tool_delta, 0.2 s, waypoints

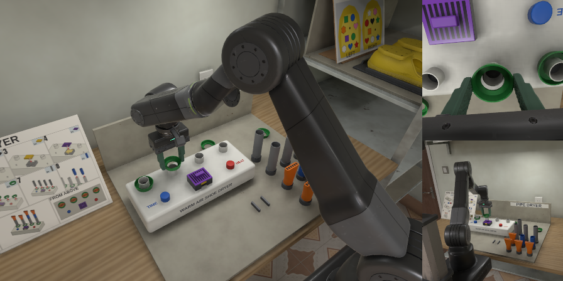R -122 611 639, 0 100 0, -83 0 -56, 56. Base. Camera 743, 0 63 77, 100 0 0

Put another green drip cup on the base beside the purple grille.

R500500506501500500495 B500500500
